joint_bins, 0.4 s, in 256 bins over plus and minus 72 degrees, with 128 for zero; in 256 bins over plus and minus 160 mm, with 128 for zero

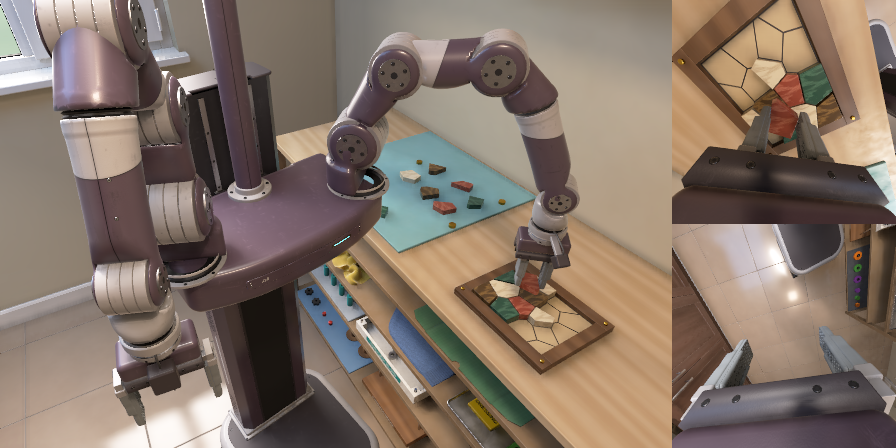R joints 31 -5 28 134 1 23 -17, 248 -301 1067, 0 0 -100, 26 96 0, 94. L joints 36 27 45 82 -2 26 94, 368 413 943, -1 1 -100, -79 -62 0, 37. Torso joints 815. Base. Camera 680 -346 1645, -63 48 -60, 62 78 -2

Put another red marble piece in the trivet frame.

128 128 128 128 128 128 128 255 109 146 120 110 127 135 168 88 128 128 128 128
